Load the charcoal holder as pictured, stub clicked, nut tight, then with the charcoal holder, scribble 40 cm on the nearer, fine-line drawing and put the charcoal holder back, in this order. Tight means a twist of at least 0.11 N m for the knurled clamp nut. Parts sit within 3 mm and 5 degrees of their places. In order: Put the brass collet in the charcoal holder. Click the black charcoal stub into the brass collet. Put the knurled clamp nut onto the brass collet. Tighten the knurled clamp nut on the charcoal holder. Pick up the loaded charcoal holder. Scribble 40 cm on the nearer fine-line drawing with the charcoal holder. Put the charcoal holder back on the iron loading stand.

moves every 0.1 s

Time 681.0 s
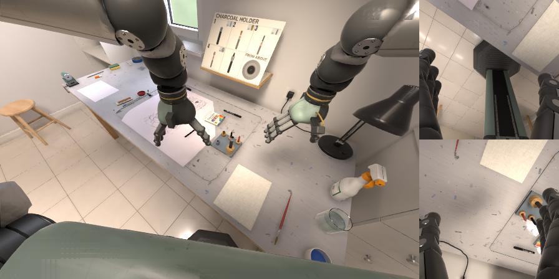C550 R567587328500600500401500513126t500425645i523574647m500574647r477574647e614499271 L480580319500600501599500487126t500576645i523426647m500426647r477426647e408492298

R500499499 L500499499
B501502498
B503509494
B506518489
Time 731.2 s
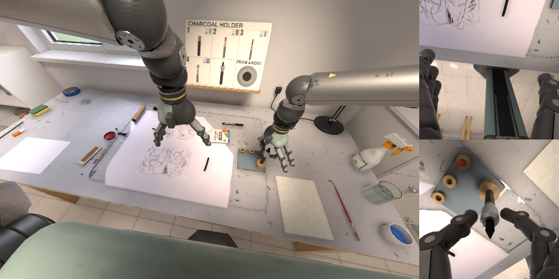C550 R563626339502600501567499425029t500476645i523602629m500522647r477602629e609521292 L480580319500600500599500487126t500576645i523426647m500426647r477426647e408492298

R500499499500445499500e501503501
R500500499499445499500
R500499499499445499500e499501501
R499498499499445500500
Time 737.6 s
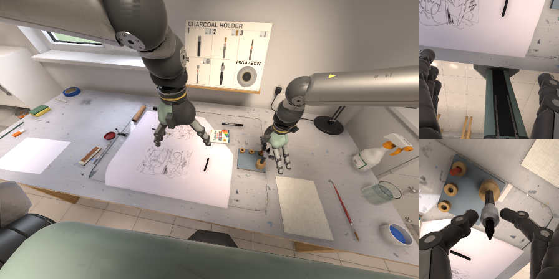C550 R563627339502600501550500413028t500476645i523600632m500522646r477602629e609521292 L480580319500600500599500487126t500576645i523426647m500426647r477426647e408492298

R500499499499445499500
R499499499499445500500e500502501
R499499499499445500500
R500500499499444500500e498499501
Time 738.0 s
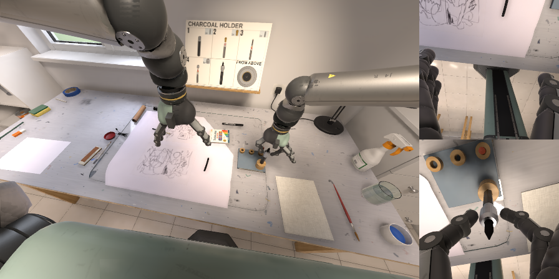C550 R563627339502600501598498479028t500476645i523600632m500522646r477602629e609521292 L480580319500600501599500487126t500576645i523426647m500426647r477426647e408492298

R500499499499446499500e501504501
R500499499500451499500
R500499499499458500500t500501500i500503497m500499500
R500499499499470500500t500504500m500495500
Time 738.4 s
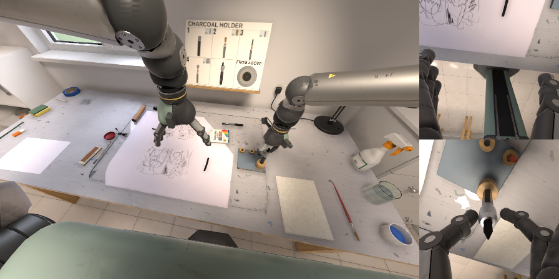C550 R563626339502600501589498545027t500477645i523599632m500522646r477602629e609521292 L480580319500600500599500487126t500576645i523426647m500426647r477426647e408492298

R500499499500481500500
R499499499500491500500t500504500m500495500
Rt500500501m500499500
Rt500504499i500503498m500494498r500499502
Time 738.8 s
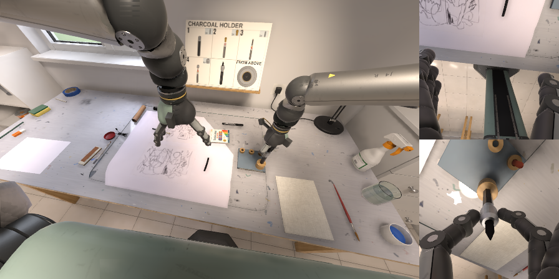C550 R563626339502600501583498556022t500479645i523599632m500518647r477602629e608520292 L480580319500600500599500487126t500576645i523426647m500426647r477426647e408492298

Rt500507497i500499501m500488495r500496503
R500499499500501500500t500504498i500496504m500494498r500494505
R500499499500506500500t500505498i500494505m500493498r500494505
R500499499501513500500i500494504r500494505
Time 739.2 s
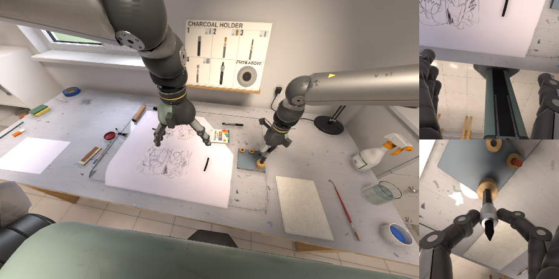C550 R563626339502600501587498550020t500480645i523595635m500517646r477597634e609520292 L480580319500600500599500487126t500576645i523426647m500426647r477426647e408492298

R500499499501525500500t500506499i500494504m500492498r500494505
R500499498501537500500r500493505
R500499499501546500500t500507498i500493504m500491497r500493504
R500499499501552501500t500508497i500493504m500489496r500493504
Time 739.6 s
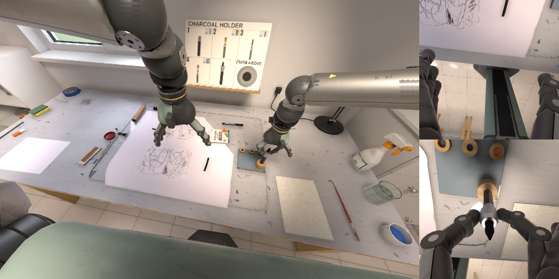C550 R563626339502600501600498494019t500480645i523588640m500517646r477589639e610523292 L480580319500600500599500487126t500576645i523426647m500426647r477426647e408492298

R500499499501555501500i500493504m500488495r500493504e503509501
R500500499501555500500t500509497i500493504m500486495r500493504
R499499499501555500500t500510496i500494503m500485494r500493504
R499499499502555500500r500494503
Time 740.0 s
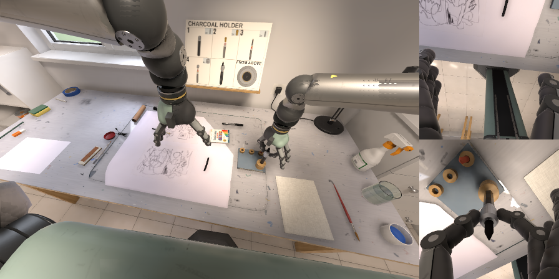C550 R563626339502600501563499422018t500481645i523581644m500517646r477581644e612527292 L480580319500600500599500487126t500576645i523426647m500426647r477426647e408492298

R500499499502555500500i500497501e500501501
R499499499501555501500i500498501r500497501e497495501
R499499499501555501500
R499499499501555500500e500506502
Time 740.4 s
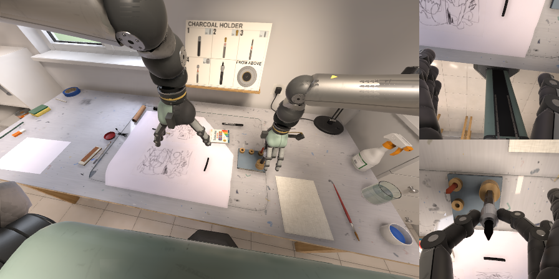C550 R563627339502600501486501401018t500481644i523578645m500517646r477577645e612528292 L480580319500600500599500487126t500576645i523426647m500426647r477426647e408492298

R499499500502556500500e498498501
R499499500502556500500
R500499500501555501500e500502501
R500499500501555501500e498497501
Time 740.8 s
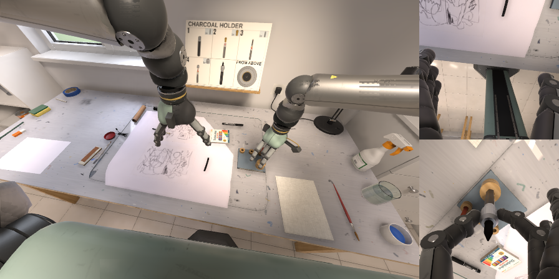C550 R563627339502600501417502444018t500481644i523578645m500517646r477577645e612529292 L480580319500600501599500487126t500576645i523426647m500426647r477426647e408492298

R500499500502555500500
R500499499502555500500e500504501
R500499499501555500500e498498501
R500499500501555500500e498497501
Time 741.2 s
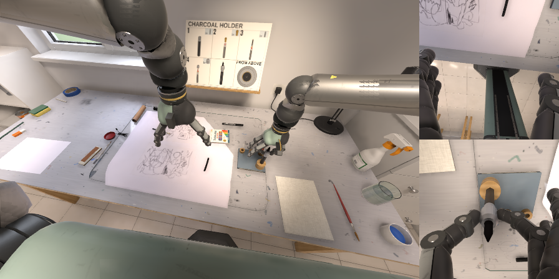C550 R563627339502600501403502523018t500481644i523578645m500517646r477577645e612528292 L480580319500600500599500487126t500576645i523426647m500426647r477426647e408492298

R500499499501556500500
R500499499501556500500e499500501
R501499499502555501500e498496500
R500499499502554500500
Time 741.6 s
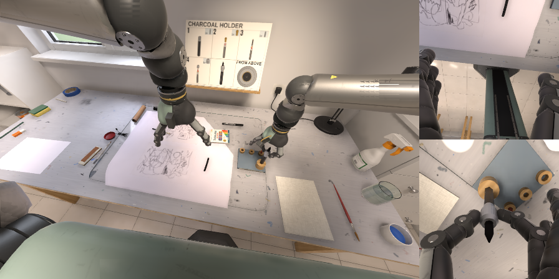C550 R563627339502600502451500587018t500481644i523578645m500517646r477577645e612528292 L480580319500600500599500487126t500576645i523426647m500426647r477426647e408492298

R500499499501549500500
R500499499501543501500t500508497m500488496
R500499499501531501500t500503499m500496499e501503500
R500499498500518500500t500499500m500501500
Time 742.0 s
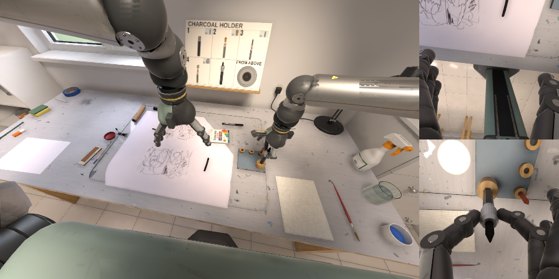C550 R563627339502600502505498600019t500480644i523578645m500517646r477577645e613531292 L480580319500600500599500487126t500576645i523426647m500426647r477426647e408492298

R500499498500503500500
R500500499500490500500t500499500
R500499499499476500500t500499500m500500499
R500499499499464499500t500497500m500502500
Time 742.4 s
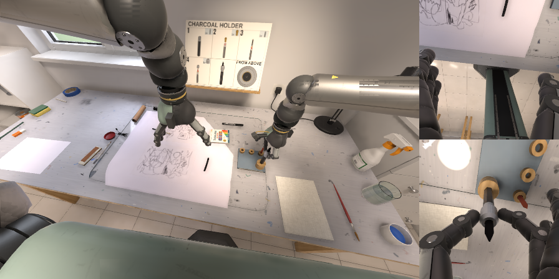C550 R563627339502600501483499598022t500479645i523578645m500519646r477577645e613530292 L480580319500600500599500487126t500576645i523426647m500426647r477426647e408492298

R500499499499455499500t500497500e496492501
R499499499499449500500m500502500
R499499499499447500500t500499500i500509495m500502500r500509495
R500499499499447499500i500514492r500516491e495491501
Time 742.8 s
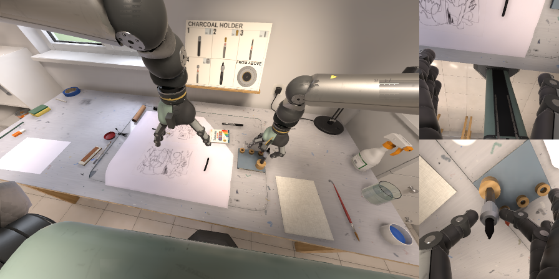C550 R563627339502600501420501560027t500476645i523582643m500521646r477581643e612527292 L480580319500600500599500487126t500576645i523426647m500426647r477426647e408492298

R500499499499447499500i500514492r500517491
R499499499499446500500i500513491m500501500r500513492e494490501
R499499499499446500500i500511492r500511492
R500499499499447499500i500509493r500505495
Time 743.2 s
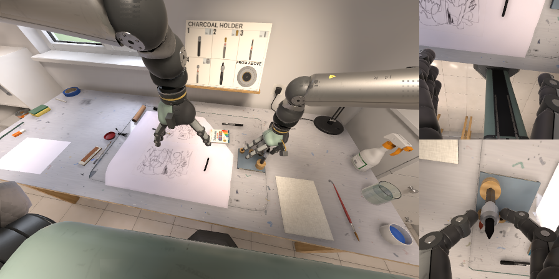C550 R563627339502600501401502483028t500476645i523598633m500522646r477597634e610523292 L480580319500600500599500487126t500576645i523426647m500426647r477426647e408492298

R500499499499447499500i500506495r500504497
R500499499499447500500t500499500r500504496e498500501
R500499500499447500500i500502498
R500500499499447500500e501504501
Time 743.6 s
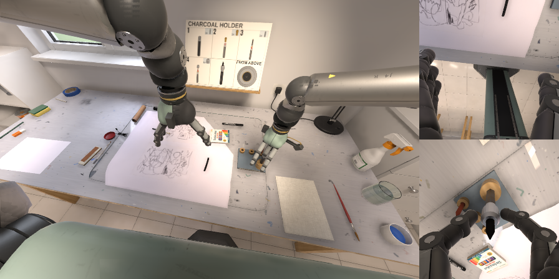C550 R563627339502600501444502417029t500476645i523602629m500522646r477602630e609521292 L480580319500600500599500487126t500576645i523426647m500426647r477426647e408492298

R500499499499447500500
R500499499499447499500
R499499500500446499500e499502502
R499499499499447500500
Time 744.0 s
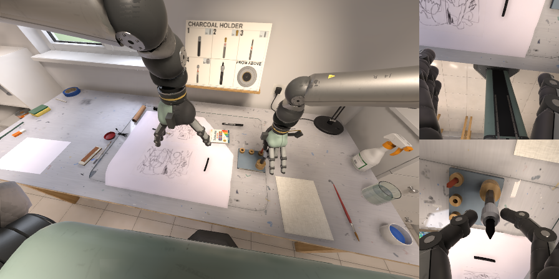C550 R563627339502600501520501402029t500476645i523602629m500522646r477602629e609521292 L480581319500600501599500487126t500576645i523426647m500426647r477426647e408492298

R500500499499447500500
R500499499499446499500e500502501
R500499498499447499500
R500499499499447500500
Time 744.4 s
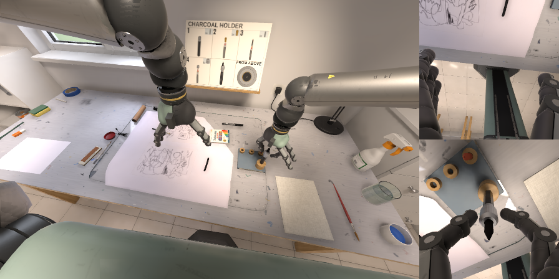C550 R563627339502600501584499446029t500476645i523602629m500522646r477602629e609522292 L480580319500600500599500487126t500576645i523426647m500426647r477426647e408492298

R499499499499446500500e500502501
R500499499499447499500
R500500499499453499500
R500499499500459500500t500501500m500499500e501505501
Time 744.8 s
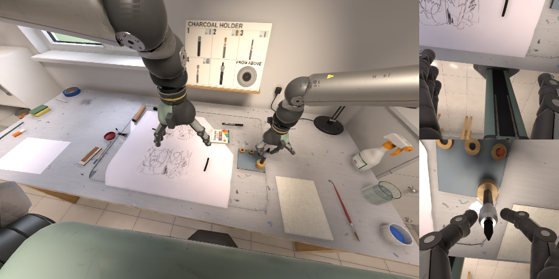C550 R563627339503600501598497517029t500476645i523602629m500522646r477602629e608521292 L480580319500600500599500487126t500576645i523426647m500426647r477426647e408492298

R500499499500471500500t500505500m500496500
R500499499500482500500
R500499499500491500500m500496500
Rt500504500m500496500
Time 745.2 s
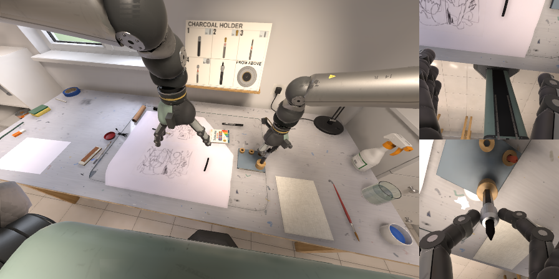C550 R563627339502600502591497540022t500479645i523602629m500519646r477602629e609522292 L480580319500600500599500487126t500576645i523426647m500426647r477426647e408492298

Rt500503499i500499501m500495499r500499501
Rt500507497i500496503m500489496r500496504
R499499499500502500500t500511496i500494505m500482493r500494505
R499499499500509500500t500518492i500494505m500473486r500494505
R499499499500518500500t500521491i500494505m500469484r500494505
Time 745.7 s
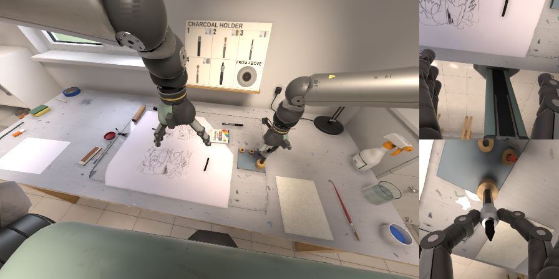C550 R563627339502600501594497535018t500481644i523598633m500516646r477597634e609522292 L480580319500600500599500487126t500576645i523426647m500426647r477426647e408492298

R500499499501529500500t500522490i500494505m500469483r500494505
R501499499501538500500i500493505m500469484r500493505
R500499499501546501500t500520491i500493504m500472486r500493505
R500499499501552501500t500522490i500493504m500469484r500496503
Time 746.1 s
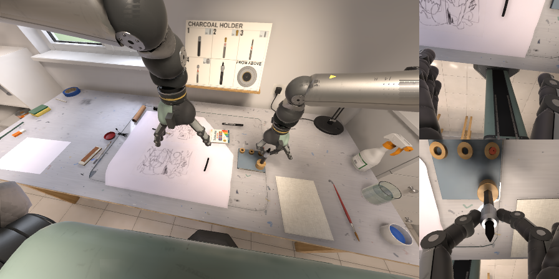C550 R563627339502600501598498482017t500482644i523590639m500516645r477590639e611525292 L480580319500600500599500487126t500576645i523426647m500426647r477426647e408492298

R500499499501554500500i500493504r500496502
R500499499501555500500i500493504r500498501e500506502
R499499499501555500500i500493504
R499499498501554500500i500493503r500497502e498498501
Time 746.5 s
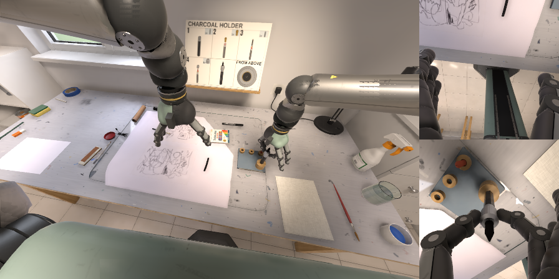C550 R563627339502600501554499416017t500482644i523582643m500516645r477587641e612529292 L480580319500600500599500487126t500576645i523426647m500426647r477426647e408492298

R499499499502555501500
R499499499502554501500e500504501
R499499499501555501500e498498501
R499499500501553500500r500501499
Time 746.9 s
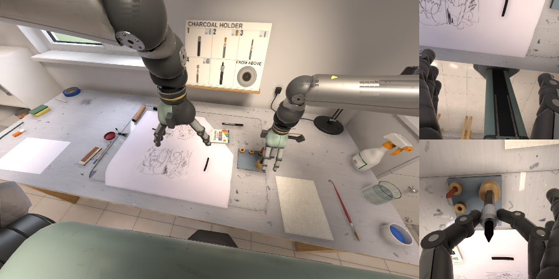C550 R563627339502600501475501403017t500482644i523577645m500516645r477584643e612528292 L480580319500600501599500487126t500576645i523426647m500426647r477426647e408492298

R499499500501547500500e499503502
R500499500501538500500
R500499499501529500500r500498501e499500501
R500499499501524500500e497493500
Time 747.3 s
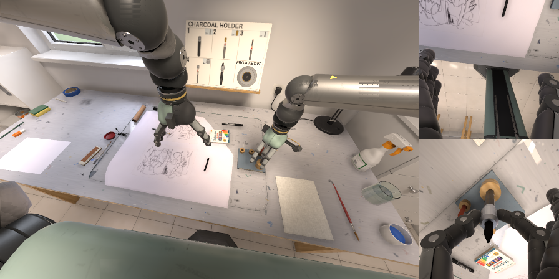C550 R563627339502600501425502434017t500482644i523577645m500516645r477585642e613529292 L480581319500600500599500487126t500576645i523426647m500426647r477426647e408492298

R500499499501521500500t500519492m500472487r500496502
R500499499501521500500t500513495i500499501m500480492
R500499500501521500500t500509497m500486495r500497501
R500499499501521500500
